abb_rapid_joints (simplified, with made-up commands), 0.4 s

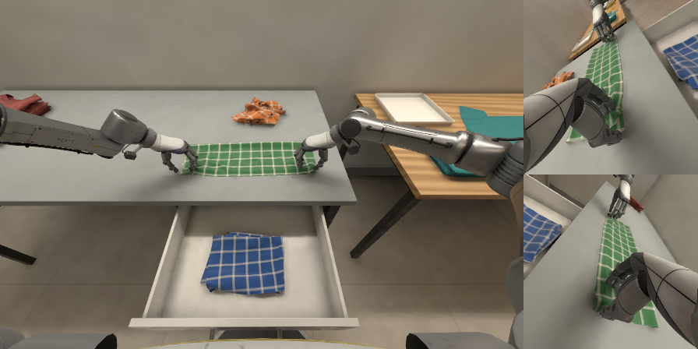R joints 61 59 -68 101 96 -47 -27, 648 -180 827, 0 2 -100, 28 96 2, 43, tips 14 21 134, 25 81 135, 7 80 135, -11 81 131. L joints 89 67 -129 87 -2 29 76, 638 292 826, 1 -2 -100, -35 94 -2, 43, tips 14 -21 134, 25 -80 135, 7 -80 136, -11 -81 132. Torso joints 667. Base. Head 0 49. Camera 135 0 1363, 66 0 -75, 0 -100 0
T_ROB_R: MoveAbsJ [60.9,58.6,-67.5,100.8,96.3,-47.0,-27.4], v10, fine, tool0;
T_ROB_R: g_MoveTo 43.2;
T_ROB_R: Set_thumb [13.7,21.0,134.2];
T_ROB_R: Set_index [24.9,80.6,135.3];
T_ROB_R: Set_middle [6.6,80.1,135.4];
T_ROB_R: Set_ring [-11.5,80.9,131.1];
T_ROB_L: MoveAbsJ [88.6,67.0,-129.0,87.4,-1.6,29.3,76.4], v10, fine, tool0;
T_ROB_L: g_MoveTo 42.7;
T_ROB_L: Set_thumb [13.7,-21.4,134.4];
T_ROB_L: Set_index [24.7,-80.2,135.3];
T_ROB_L: Set_middle [6.5,-80.2,135.8];
T_ROB_L: Set_ring [-11.4,-80.6,131.5];
Set_torso [667.5];
Set_base [0.0,0.0,0.0];
Set_head [-0.1,48.6];

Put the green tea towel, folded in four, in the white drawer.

T_ROB_R: MoveAbsJ [62.9,60.1,-66.0,101.9,98.8,-49.7,-27.5], v80, fine, tool0;
T_ROB_R: g_MoveTo 43.7;
T_ROB_R: Set_thumb [13.7,20.8,134.3];
T_ROB_R: Set_index [25.1,80.9,135.5];
T_ROB_R: Set_middle [6.5,80.9,135.4];
T_ROB_R: Set_ring [-11.4,81.4,131.3];
T_ROB_L: MoveAbsJ [91.5,68.9,-128.5,87.7,-5.9,32.4,80.9], v80, fine, tool0;
T_ROB_L: g_MoveTo 42.4;
T_ROB_L: Set_thumb [13.4,-20.9,134.2];
T_ROB_L: Set_index [24.9,-80.9,135.2];
T_ROB_L: Set_middle [6.5,-80.7,135.7];
T_ROB_L: Set_ring [-11.4,-80.7,131.5];
Set_torso [666.6];
Set_base [0.1,0.0,0.0];
Set_head [0.0,48.6];
